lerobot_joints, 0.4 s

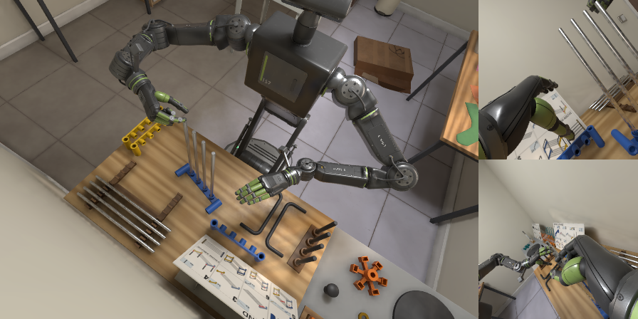R joints 59 63 -44 100 136 -62 21, 432 -160 421, -46 81 -38, 87 50 0, 8, tips 15 31 125, 15 63 125, 6 44 74, -10 40 66, -22 39 59. L joints 50 65 -86 130 -45 -39 107, 458 120 233, 66 -39 -64, -56 32 -76, 96, tips 15 12 123, 21 -106 124, 4 -106 125, -13 -107 122, -28 -104 102. Torso joints 453. Base. Camera 758 176 1037, -43 -17 -89, -55 83 11
{"right_j1.pos": 59.3, "right_j2.pos": 62.8, "right_j3.pos": -43.5, "right_j4.pos": 100.5, "right_j5.pos": 135.6, "right_j6.pos": -62.1, "right_j7.pos": 21.2, "right_grip.pos": 8, "right_thumb_x.pos": 14.6, "right_thumb_y.pos": 30.5, "right_thumb_z.pos": 124.6, "right_index_x.pos": 15.2, "right_index_y.pos": 62.7, "right_index_z.pos": 125.2, "right_middle_x.pos": 6.4, "right_middle_y.pos": 43.7, "right_middle_z.pos": 73.8, "right_ring_x.pos": -9.6, "right_ring_y.pos": 40.2, "right_ring_z.pos": 66.3, "right_little_x.pos": -21.7, "right_little_y.pos": 39.0, "right_little_z.pos": 59.4, "left_j1.pos": 50.4, "left_j2.pos": 65.1, "left_j3.pos": -85.7, "left_j4.pos": 130.4, "left_j5.pos": -44.7, "left_j6.pos": -39.2, "left_j7.pos": 106.8, "left_grip.pos": 100, "left_thumb_x.pos": 15.0, "left_thumb_y.pos": 12.0, "left_thumb_z.pos": 123.1, "left_index_x.pos": 21.1, "left_index_y.pos": -105.7, "left_index_z.pos": 124.2, "left_middle_x.pos": 4.0, "left_middle_y.pos": -106.2, "left_middle_z.pos": 125.3, "left_ring_x.pos": -12.5, "left_ring_y.pos": -106.9, "left_ring_z.pos": 121.5, "left_little_x.pos": -28.1, "left_little_y.pos": -104.4, "left_little_z.pos": 102.2, "t1.pos": 452.8, "forward.pos": 0.0, "left.pos": 0.0, "turn_left.pos": 0.0}

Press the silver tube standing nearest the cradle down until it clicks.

{"right_j1.pos": 57.1, "right_j2.pos": 63.0, "right_j3.pos": -43.5, "right_j4.pos": 100.6, "right_j5.pos": 135.7, "right_j6.pos": -61.4, "right_j7.pos": 19.3, "right_grip.pos": 9, "right_thumb_x.pos": 14.7, "right_thumb_y.pos": 31.2, "right_thumb_z.pos": 124.5, "right_index_x.pos": 15.1, "right_index_y.pos": 62.4, "right_index_z.pos": 125.2, "right_middle_x.pos": 6.3, "right_middle_y.pos": 43.9, "right_middle_z.pos": 73.7, "right_ring_x.pos": -9.7, "right_ring_y.pos": 40.5, "right_ring_z.pos": 65.9, "right_little_x.pos": -21.4, "right_little_y.pos": 39.1, "right_little_z.pos": 58.7, "left_j1.pos": 50.5, "left_j2.pos": 65.0, "left_j3.pos": -85.7, "left_j4.pos": 130.2, "left_j5.pos": -44.6, "left_j6.pos": -39.2, "left_j7.pos": 106.8, "left_grip.pos": 100, "left_thumb_x.pos": 15.0, "left_thumb_y.pos": 12.0, "left_thumb_z.pos": 123.1, "left_index_x.pos": 21.1, "left_index_y.pos": -105.6, "left_index_z.pos": 124.2, "left_middle_x.pos": 4.0, "left_middle_y.pos": -106.2, "left_middle_z.pos": 125.3, "left_ring_x.pos": -12.5, "left_ring_y.pos": -106.9, "left_ring_z.pos": 121.5, "left_little_x.pos": -28.1, "left_little_y.pos": -104.4, "left_little_z.pos": 102.2, "t1.pos": 452.7, "forward.pos": 0.0, "left.pos": 0.1, "turn_left.pos": 0.0}
